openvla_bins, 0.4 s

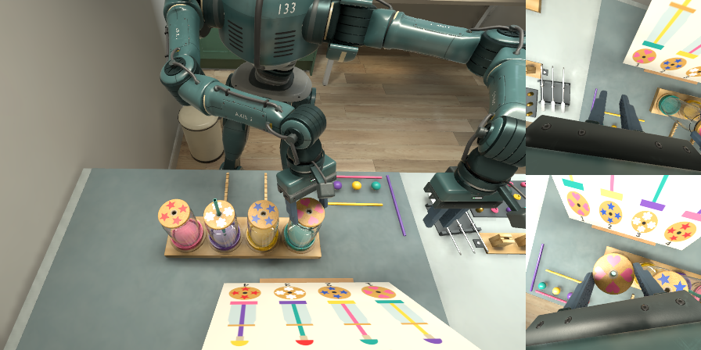R 101 76 577, 15 75 64, -87 41 -28, 69. L 354 92 533, -2 68 74, -100 0 -3, 24. Base. Camera 726, 2 -53 -84

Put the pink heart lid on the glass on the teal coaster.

128 133 136 128 128 128 133 128 128 128 128 128 128 55 128 128 128
